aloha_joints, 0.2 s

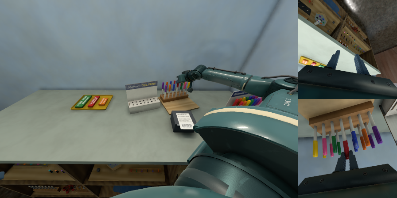R joints 82 99 -87 93 69 -36 29, 467 -652 174, 73 -30 -62, 38 92 0, 12. L joints 120 60 -125 122 -103 59 -125, 467 244 139, 42 -7 -90, 17 99 0, 46. Torso joints 370. Base. Head -40 36. Camera 96 -56 494, 62 -52 -58, -64 -77 0
[2.093, 1.052, -2.178, 2.130, -1.798, 1.037, -2.188, 0.41, 1.434, 1.732, -1.526, 1.628, 1.197, -0.632, 0.499, 0.11, 0.370, 0.000, 0.000, 0.000, -0.698, 0.621]

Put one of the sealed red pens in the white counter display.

[2.093, 1.053, -2.178, 2.130, -1.798, 1.037, -2.188, 0.41, 1.490, 1.754, -1.471, 1.666, 1.228, -0.739, 0.461, 0.08, 0.370, 0.000, 0.000, 0.000, -0.698, 0.621]
